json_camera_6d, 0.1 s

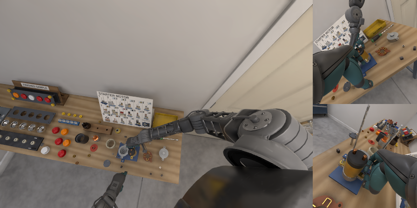R -171 322 909, 0 57 82, -100 -3 2, 0, tips 12 37 106, 20 55 108, 6 44 74, -10 41 66. L -196 458 728, 0 43 90, -24 88 -41, 36, tips 15 -12 124, 16 -82 126, 6 -43 74, -10 -40 66. Base. Camera 1027, 0 -43 -90
{"right": {"position": [-0.171, 0.322, 0.909], "rotation": [-0.036, 0.823, -0.566, -0.999, -0.033, 0.017], "gripper": 0.000, "thumb": [0.012, 0.037, 0.106], "index": [0.020, 0.055, 0.108], "middle": [0.006, 0.044, 0.074], "ring": [-0.010, 0.041, 0.066]}, "left": {"position": [-0.196, 0.458, 0.728], "rotation": [0.971, 0.215, -0.104, -0.238, 0.879, -0.413], "gripper": 0.036, "thumb": [0.015, -0.012, 0.124], "index": [0.016, -0.082, 0.126], "middle": [0.006, -0.043, 0.074], "ring": [-0.010, -0.040, 0.066]}, "base": [0.000, 0.000, 0.000]}

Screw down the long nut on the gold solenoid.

{"right": {"position": [-0.169, 0.327, 0.908], "rotation": [-0.035, 0.822, -0.569, -0.999, -0.030, 0.017], "gripper": 0.000, "thumb": [0.019, 0.043, 0.102], "index": [0.020, 0.049, 0.104], "middle": [0.006, 0.044, 0.073], "ring": [-0.010, 0.041, 0.066]}, "left": {"position": [-0.195, 0.459, 0.728], "rotation": [0.971, 0.215, -0.104, -0.239, 0.878, -0.414], "gripper": 0.036, "thumb": [0.015, -0.012, 0.124], "index": [0.016, -0.082, 0.126], "middle": [0.006, -0.043, 0.074], "ring": [-0.010, -0.040, 0.066]}, "base": [0.000, 0.000, 0.000]}
